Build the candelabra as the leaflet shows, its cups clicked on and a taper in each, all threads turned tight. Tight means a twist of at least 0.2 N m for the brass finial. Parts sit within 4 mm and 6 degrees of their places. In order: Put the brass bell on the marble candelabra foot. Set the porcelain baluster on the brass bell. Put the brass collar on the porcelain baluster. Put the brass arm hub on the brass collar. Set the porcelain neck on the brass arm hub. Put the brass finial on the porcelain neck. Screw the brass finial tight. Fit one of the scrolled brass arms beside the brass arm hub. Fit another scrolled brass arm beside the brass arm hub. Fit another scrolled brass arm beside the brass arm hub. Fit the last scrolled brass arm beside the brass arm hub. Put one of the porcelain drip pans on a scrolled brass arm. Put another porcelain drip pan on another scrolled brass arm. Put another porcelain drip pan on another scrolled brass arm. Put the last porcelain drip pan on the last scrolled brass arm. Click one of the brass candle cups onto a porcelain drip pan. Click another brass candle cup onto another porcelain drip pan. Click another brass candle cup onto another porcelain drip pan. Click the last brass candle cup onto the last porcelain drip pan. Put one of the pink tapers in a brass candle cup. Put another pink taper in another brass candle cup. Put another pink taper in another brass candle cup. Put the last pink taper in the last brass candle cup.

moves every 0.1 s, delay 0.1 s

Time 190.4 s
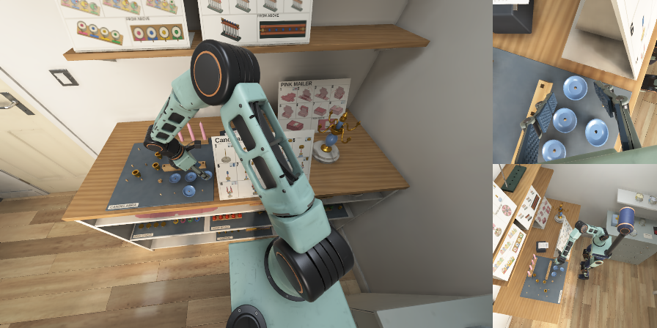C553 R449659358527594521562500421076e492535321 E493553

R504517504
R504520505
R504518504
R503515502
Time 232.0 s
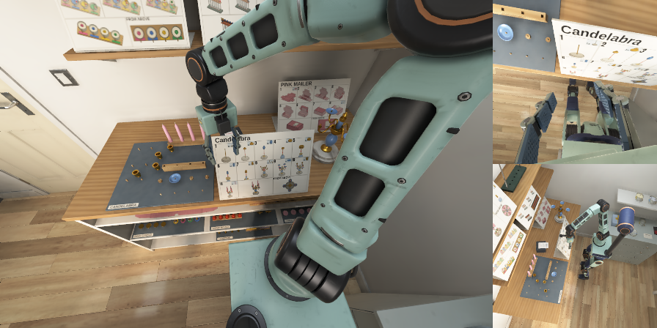C553 R480610339503600497587499549076e540505291 E493553

R452527498505495504500
R453528503505496505500
R453531507506496505500
R456532510507496505500e473518527
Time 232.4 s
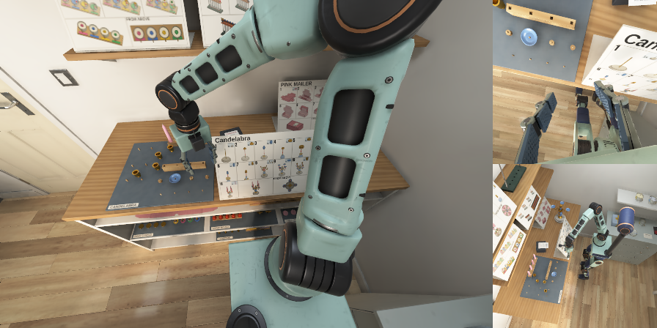C553 R459622338498600503584500555076e531511305 E493553

R457533513507497506500e472520525
R459534516507497507500e470520522
R461534518508497506500e469520518
R461535519508497506500
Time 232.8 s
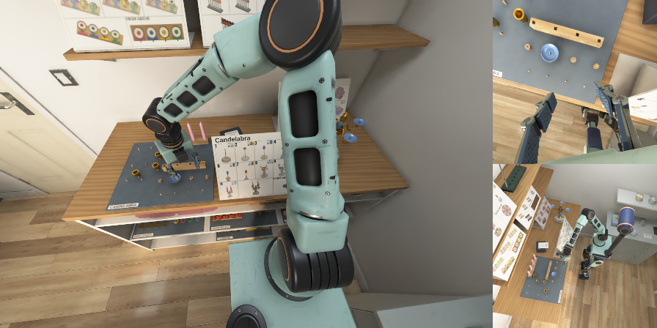C553 R440637343491599512581500559076e518520316 E493553

R460535520507497506500
R462534520507497507500
R468530517507497506500
R476522513506498504500
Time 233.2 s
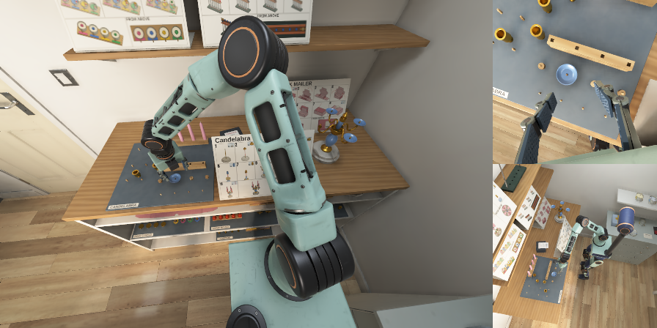C553 R423652351482596521578501563076e503531323 E493553

R487511509504499503500
R497503505
hold
hold
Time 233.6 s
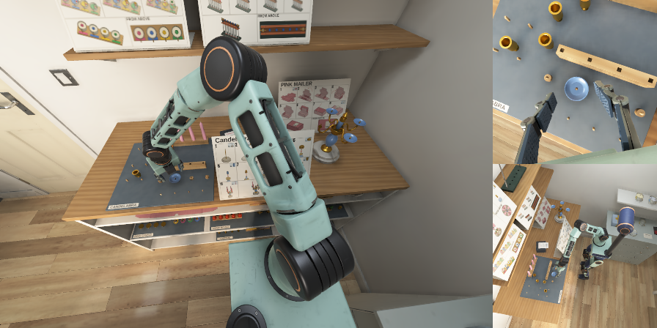C553 R416659354478594526576500565076e496535323 E493553

hold
R500500501
R500500501
hold
R500500501
R500500501
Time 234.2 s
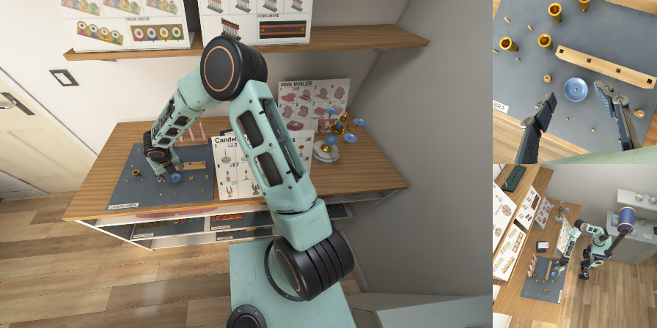C553 R416658355478594526576500565076e496535323 E493553

hold
hold
R499510501
R497520502
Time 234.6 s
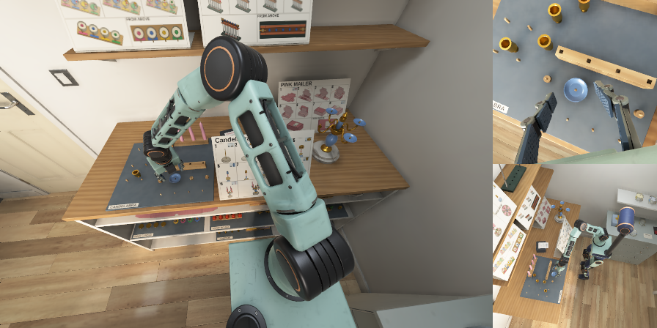C553 R416659355477594526576500565076e496535324 E493553

R496522502
R497519502e493515507
R498516503500500500500e495513507
R498513503
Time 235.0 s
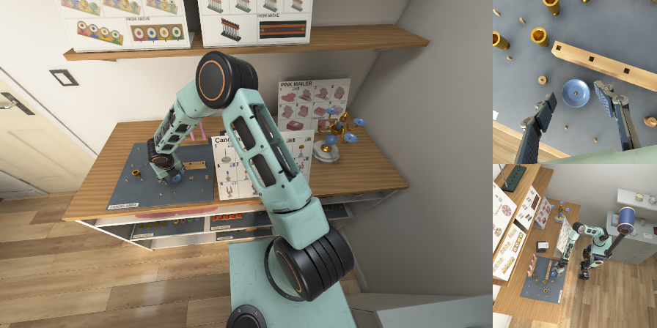C553 R414668356478594526576500564076e492540326 E493553

R498507501
R500502500500500500500
hold
R500500500500500500468
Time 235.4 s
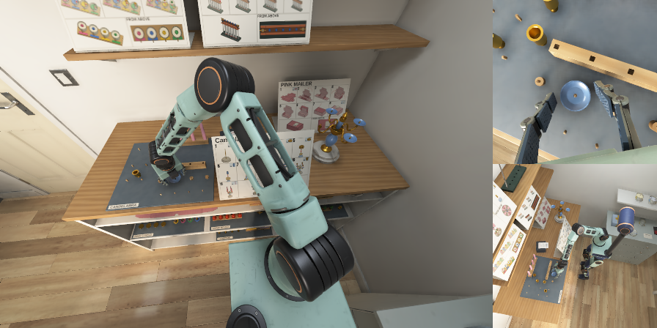C553 R414671357478594526576500565076e491543327 E493553

hold
hold
hold
hold
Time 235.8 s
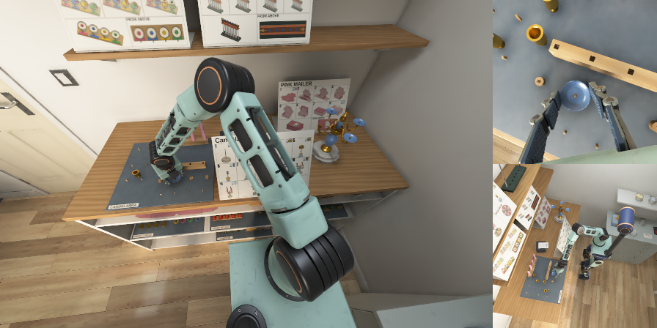C553 R414671357478594526576500565055e491543327 E493553

hold
hold
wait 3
R500500499
hold
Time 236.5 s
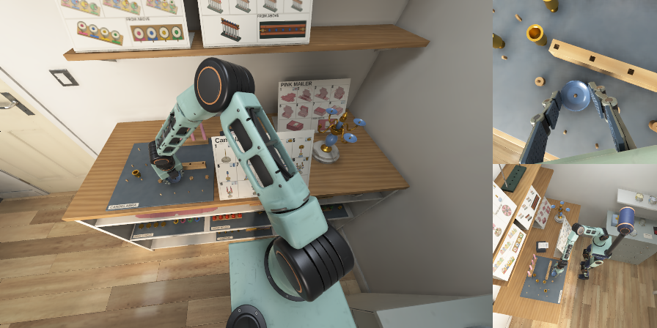C553 R414671357478594526576500565054e491543327 E493553

hold
R500492500
R501482501
R508472509500502500500
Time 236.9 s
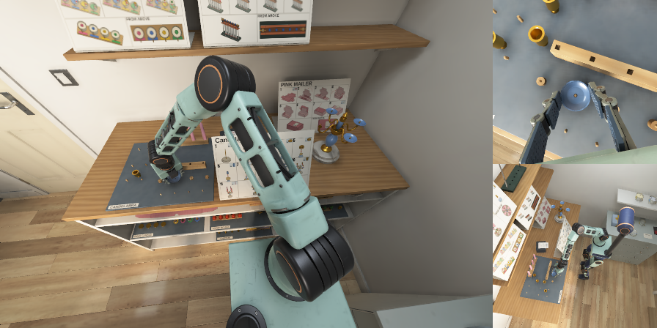C553 R414668356478594526576500565054e491542326 E493553

R516468519500505500500
R524469528500506500500
R530471533500508499500
R532472536500509499500
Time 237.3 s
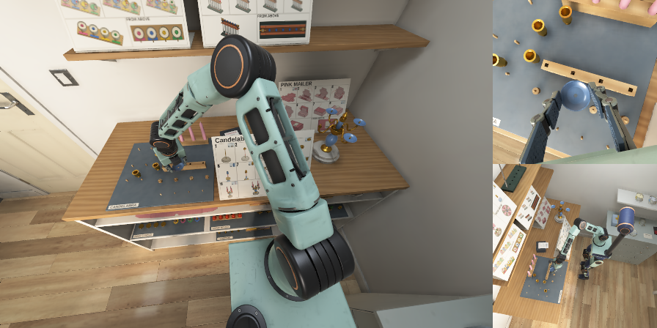C553 R422655366480594528581500559054e500535326 E493553

R532472536500509500500e529492503
R532472537500509500500
R533472536500508499500
R535473533501509499500
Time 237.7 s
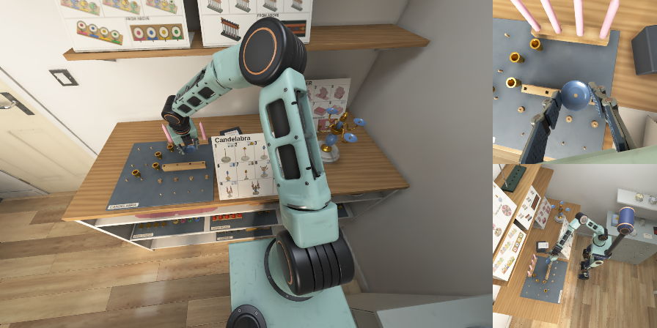C553 R436642381484594530588500547054e513530326 E493553

R539476530501509500500
R543477527501509500500
R546478523500510499500e525490494
R548482518500510499500
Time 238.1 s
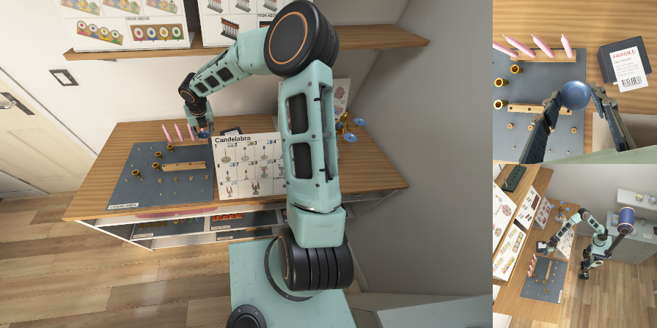C553 R455631394489594533594499535054e523526324 E493553

R551485514500509499500
R554487510501509499500
R555489505500509499500
R555492502500509499500
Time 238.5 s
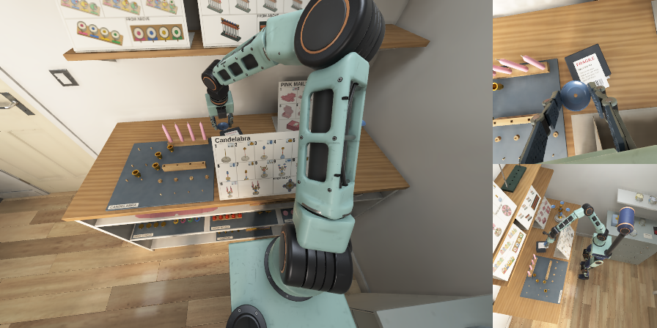C553 R477625399494594535598498521054e533520319 E493553

R556493501500509499500e522489482
R555493500500509500500
R555493500500509499500
R555492500500509499500
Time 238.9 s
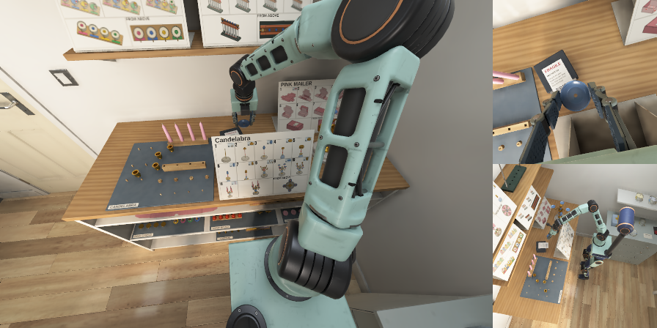C553 R502622399499594535600498507054e542515310 E493553

R555492501500508499500
R557493501499508499500
R555493501499509499500e517497489
R556492501500509499500
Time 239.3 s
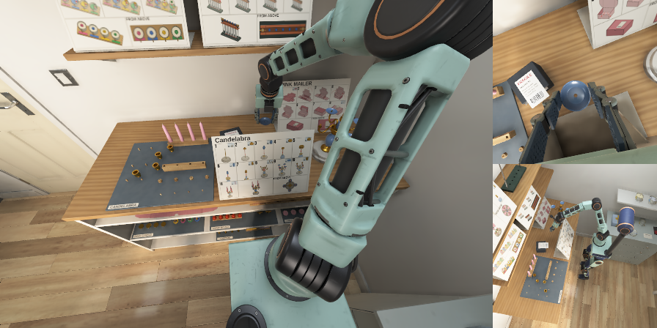C553 R526618399505594535600497495054e548512303 E493553

R557493501501509500500
R555493501500509500500
R555492501500509499500
R556492501500509498500
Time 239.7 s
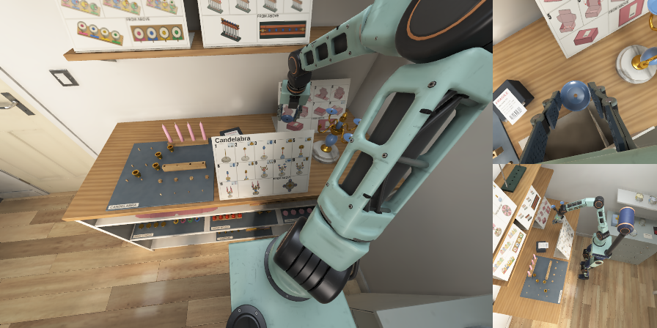C553 R551615400509594534598497481054e555511298 E493553

R555492500500509499500e515504495
R557493500500509499500e518505496
R555493501500508499500
R545494501500507499500
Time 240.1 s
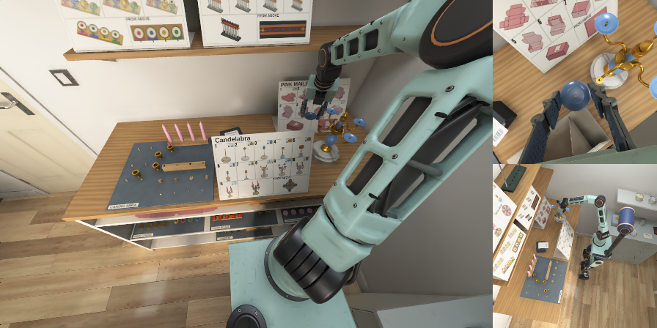C553 R575612400515593532595496468054e562512296 E493553

R532496500500505499500
R516498500
hold
R500500500500501500500
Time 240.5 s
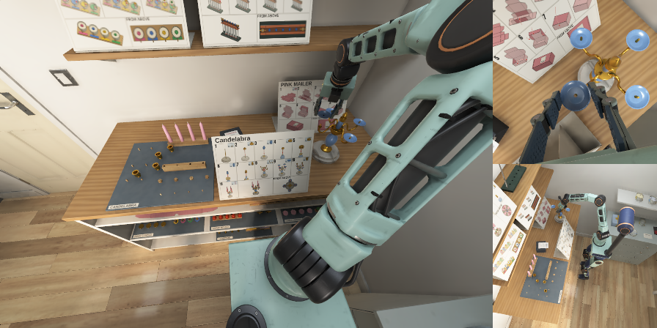C553 R587610400517593532593496463054e566514296 E493553

hold
R500502500
R500512500501500500500
R501523499501500501500
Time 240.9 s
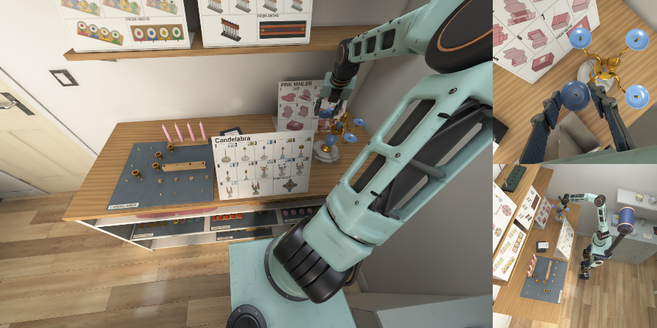C553 R587611400517593532592496462054e566514296 E493553

R502524499
R502519500
R500513500
R500510500
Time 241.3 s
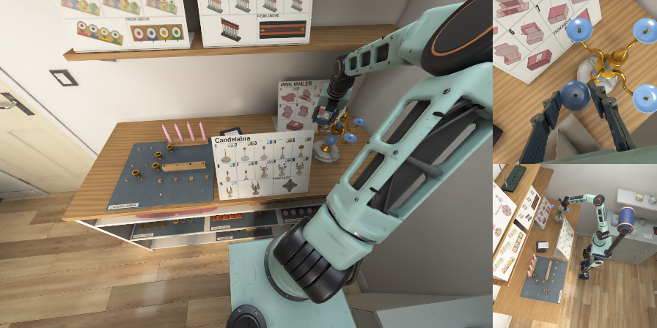C553 R588620400516593532592497462054e567516298 E493553

R501506499
hold
hold
hold
R500503501
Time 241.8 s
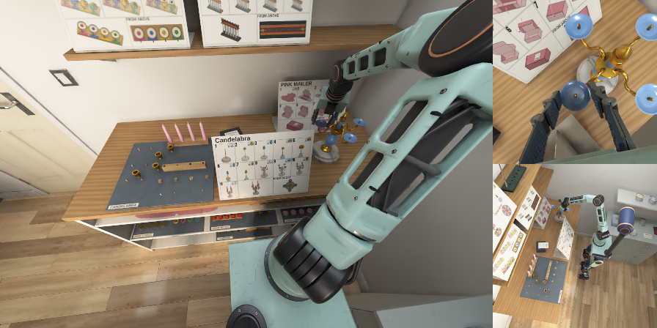C553 R588622399517593532592497462054e568517299 E493553

R500506501
R500506500
R500503500501499500516
R500501500
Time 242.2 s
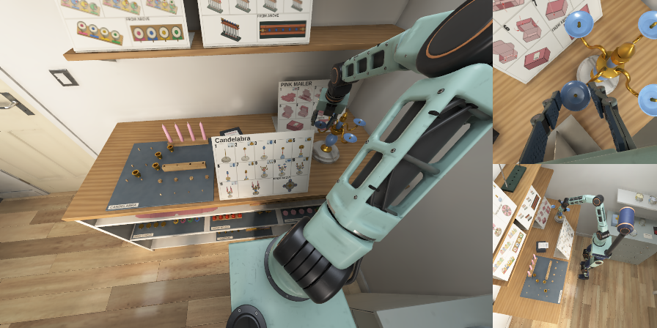C553 R588624400516593532592497462054e568517300 E493553

hold
R500500500
hold
hold
R496487496500500500481
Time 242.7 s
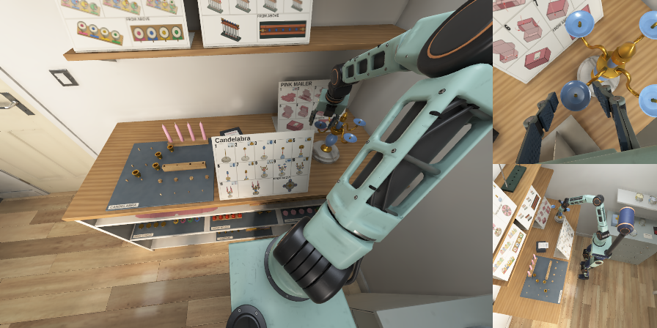C553 R588625400516593533593497463070e568517300 E493553

R489476492
R473477492500497500500e489488485
R457487496500494500500
R448494500500493500500
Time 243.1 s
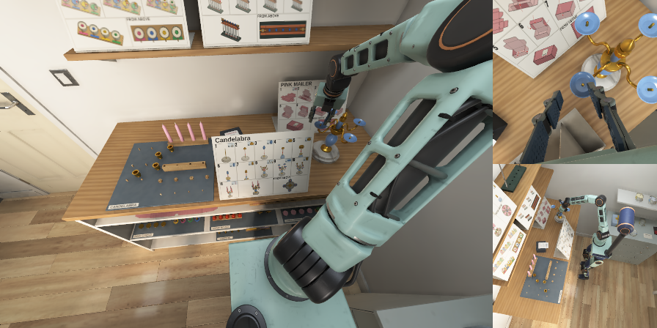C553 R580616397515593534594497466051e565513296 E493553

R444498501501493500500
R445500502501493501500
R446501502500492501500
R445501502500492501500
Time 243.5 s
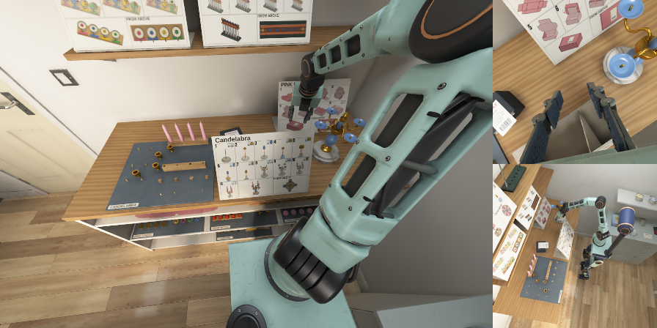C553 R556615398511592537597498476051e556510295 E493553

R446501501501492500500e488499505
R445501501501492500500e489500506
R446502501501493501500e488501509
R446503502501493501500
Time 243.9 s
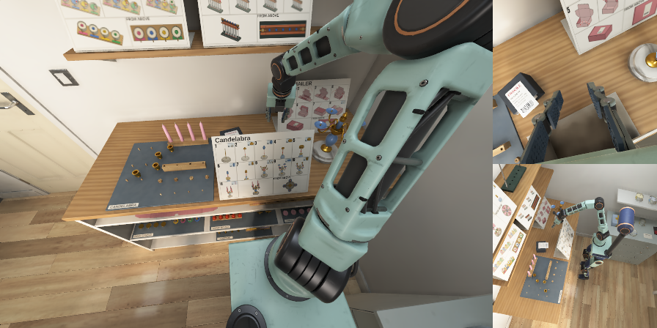C553 R532616398507592539599498487051e550509297 E493553

R445503502501492501500
R446503502501492501500
R447504501501492500500
R446504501501492500500
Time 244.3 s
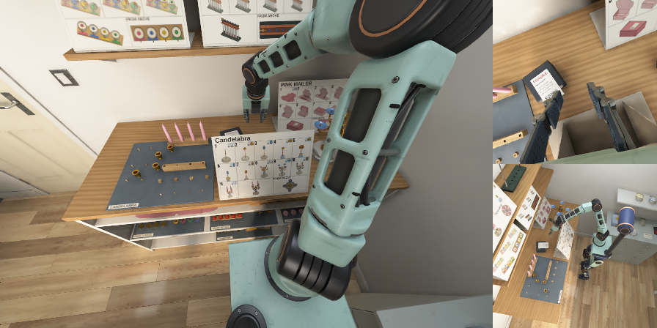C553 R508618399502592540600498499051e543510303 E493553

R446504501501492501500e487509517
R447506502501492501500e487511518
R447508502501493501500e482511519
R445510501501492501500e479512519
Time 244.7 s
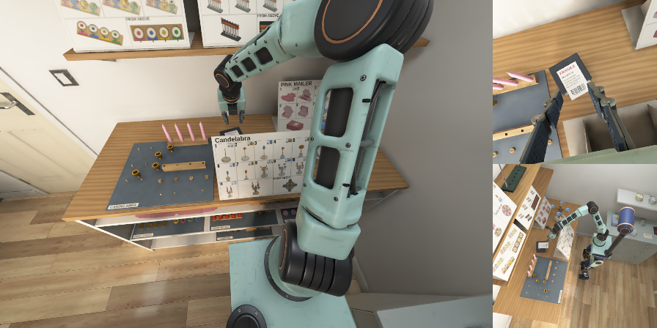C553 R484620400497591541599498511051e536514310 E493553

R446512501502492501500e479514519
R448514501502492501500
R449515501501492501500
R448518501501492501500
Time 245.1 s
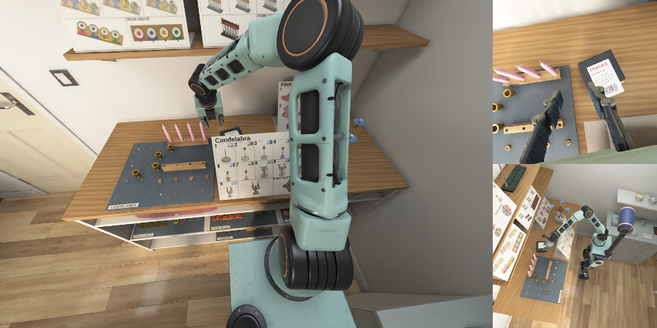C553 R461625401492590542597499522051e527521319 E493553

R449520501501492501500
R451522501501492501500
R451523501502492501500e474527516
R452525502502492501500
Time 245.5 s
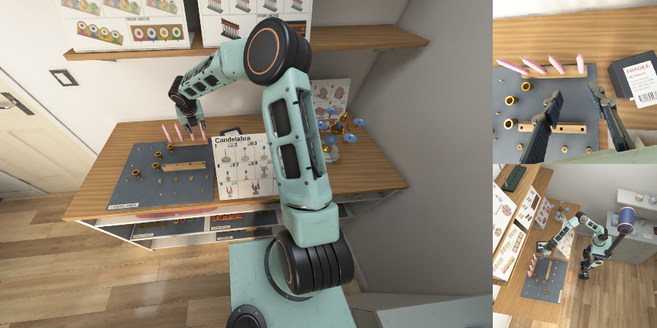C553 R439634401486590541594499534051e515530327 E493553

R453526502501493501500
R453527501501493502500
R453527501502492502500
R453526502502492501500
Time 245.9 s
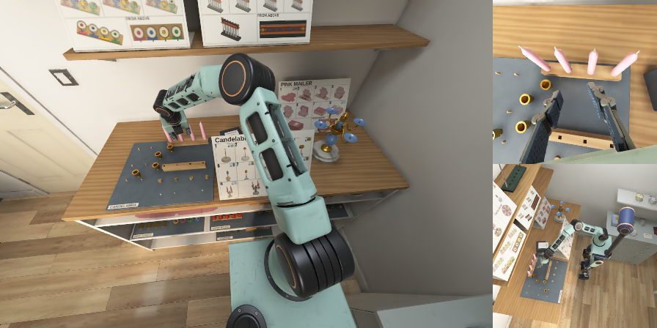C553 R418646402481589540590500544051e502544333 E493553

R455525502501492501500
R464521501501494501500
R473515501501496501500
R486507501501498501500
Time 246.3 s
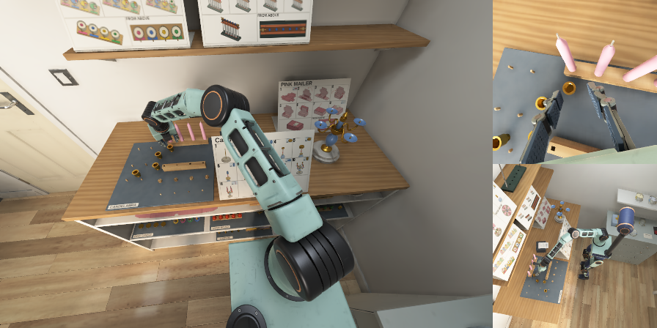C553 R400656402476589539585500553051e489560335 E493553

R497502501501499501500
hold
hold
R497508502500500501500
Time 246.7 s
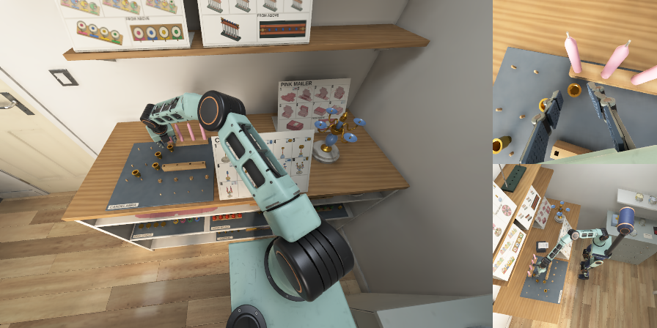C553 R398657403475589539584500554051e486563335 E493553

R495517504e497516503
R495521504e497519503
R497517504
R497514503
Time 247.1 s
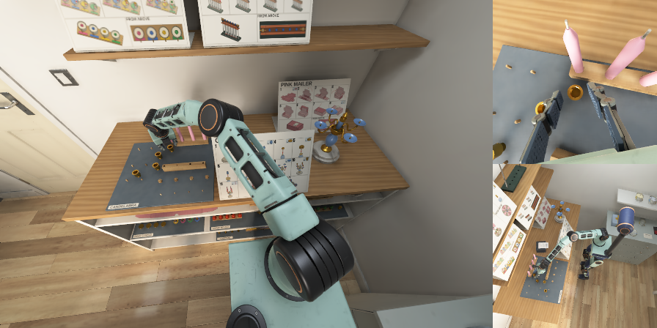C553 R396664404475588539584500554051e485569335 E493553

R498512503
R499507503
R500502501
hold
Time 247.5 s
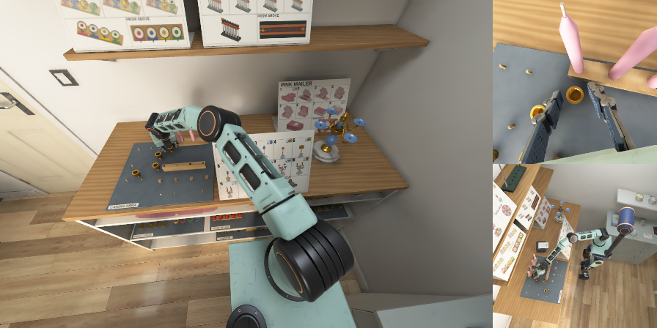C553 R395668405474588539584500554051e483574336 E493553

R500500500500500500468
hold
hold
hold
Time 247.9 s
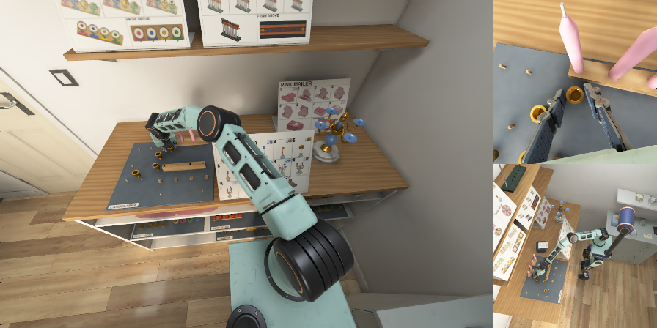C553 R395668405474588539584500554032e483574336 E493553

hold
hold
hold
hold
R500492500
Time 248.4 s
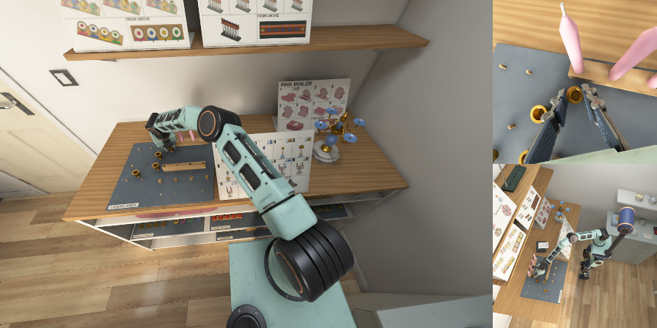C553 R395668405474588539584500554029e483574336 E493553

R502482500
R509472500500501500500
R519469500500503500500
R532469501500505500500
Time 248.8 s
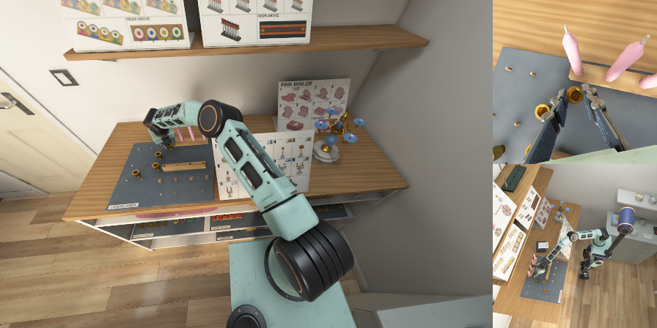C553 R397662405475588540585500553029e485568336 E493553

R543472500499506500500
R548472500499507500500e536461499
R548473500499507500500
R547474500499507499500
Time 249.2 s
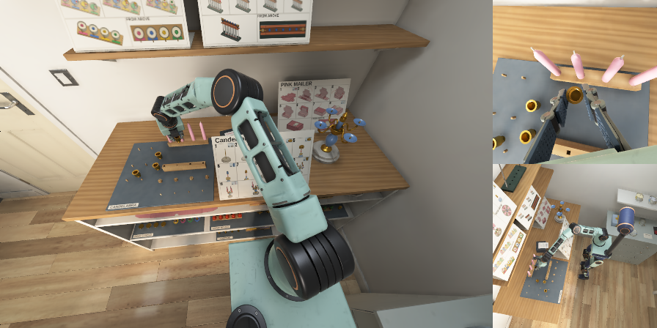C553 R414648405477588542589501546029e498550335 E493553

R547474500499507499500
R547474500498507500500
R547474501499507500500
R548474501499507500500
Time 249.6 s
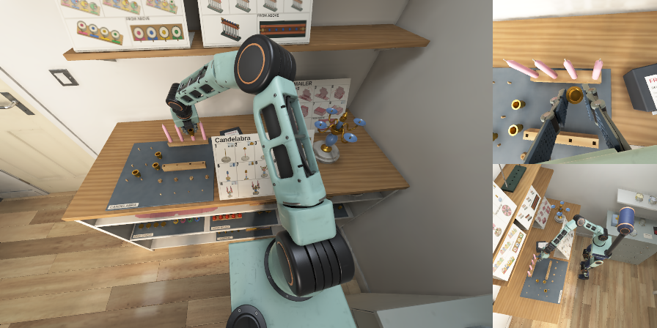C553 R435637405482588544593501536029e512535330 E493553

R548473500499507499500e530477485
R546473500499507499500
R548473501499507500500
R547474501499507500500
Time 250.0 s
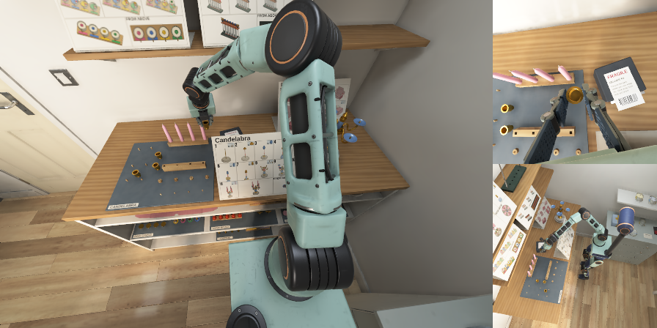C553 R456625405487588545597501526029e525524322 E493553

R547474501499507500500
R547474501499507500500
R548473500500507500500e522485478
R548474501500507500500
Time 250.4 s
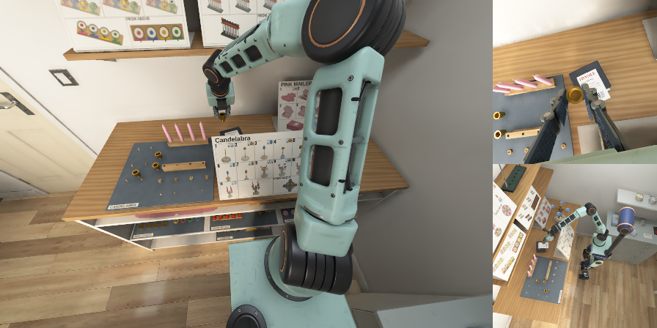C553 R477614405491589545599502516029e535515312 E493553

R549475501499507500500
R549478500499507500500
R550479501500508499500
R550481500500508499500
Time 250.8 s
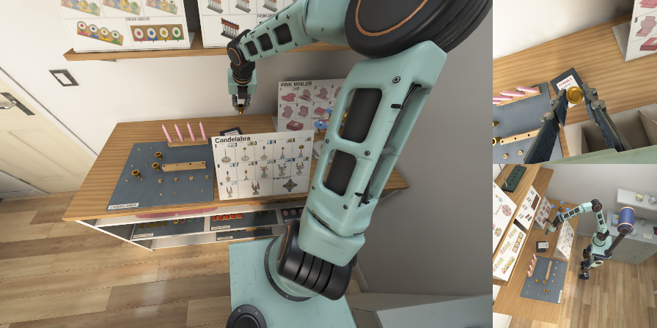C553 R499603405495589545600503505029e543510302 E493553

R551483500499507500500e513495483
R552485501499507500500e513497485
R553486501500507500500e511497487
R553488500500508500500
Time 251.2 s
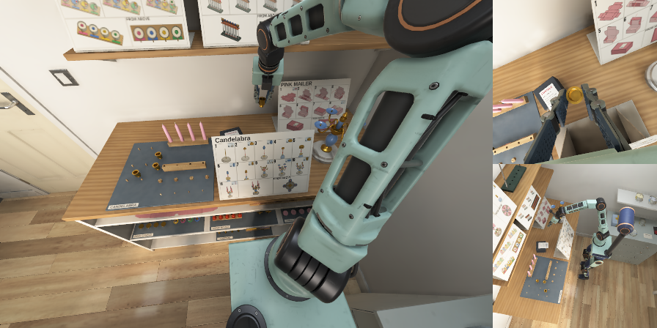C553 R521596405500589545600503494029e547507294 E493553

R554491500500508500500
R554494501500507499500
R554495500500507499500
R555497500500508500500
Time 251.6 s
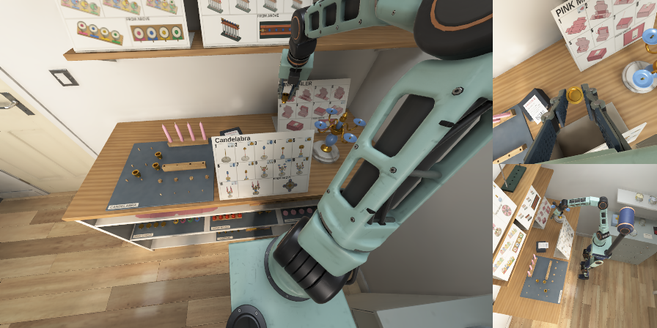C553 R544591405505589545598503483029e552506289 E493553

R555499500500508500500e517505499
R555501500500507500500
R554503500500507500500
R553504500500507500500
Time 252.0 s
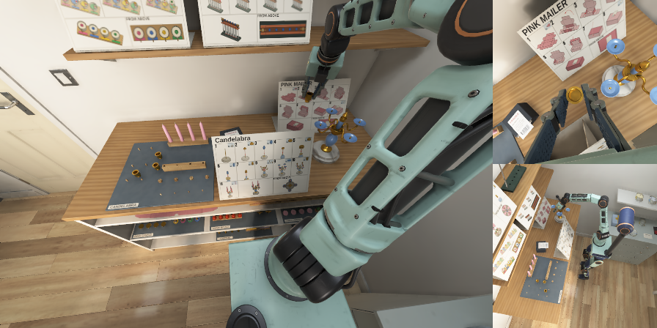C553 R569591405510589544596503472029e559508289 E493553

R555506500500508499500
R555506500500507499500
R555505500500507500500e522512506
R553505499500507500500e523514506
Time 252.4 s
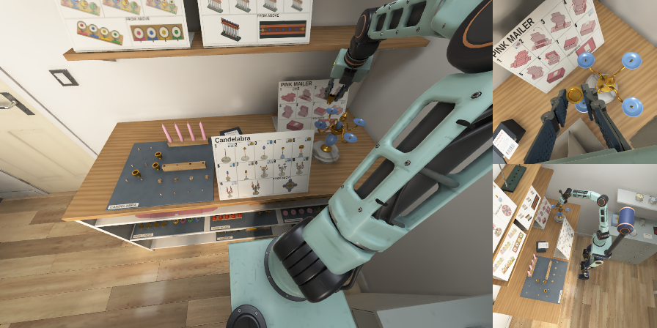C553 R593593405515590542592503462029e567512291 E493553

R554507499500508500500
R553511500500508500500
R551516501500507499500
R548524500500508499500
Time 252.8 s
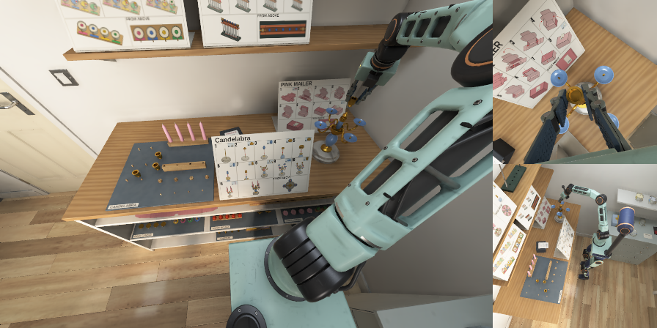C553 R616596404518590540587504452029e576519294 E493553

R541530500501508500500
R530529500501506499500
R519523500501504499500
R508512500
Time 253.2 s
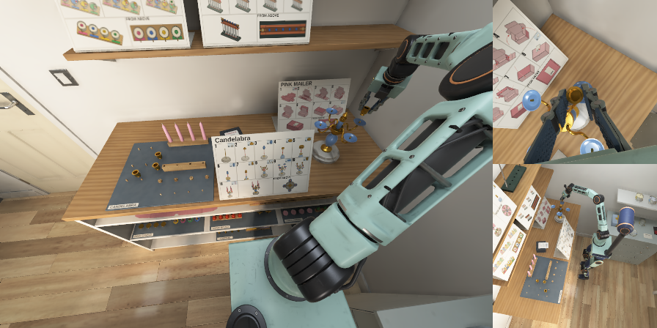C553 R634608404522590538582504443029e584528299 E493553

hold
hold
hold
R499506500
